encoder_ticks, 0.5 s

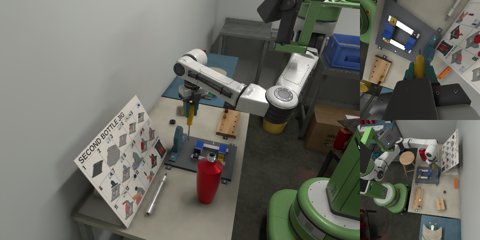R joints -81 74 82 101 -76 -100 -148, 723 225 224, 0 0 -100, 75 66 0, 27. Torso joints 496. Base. Camera 529 1092 797, 22 -79 -57, -96 -29 4
1122,2890,2986,3197,1188,910,361,27,496,0,0,2048

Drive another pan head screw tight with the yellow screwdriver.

1172,2887,2965,2988,1224,946,314,0,495,0,0,2048
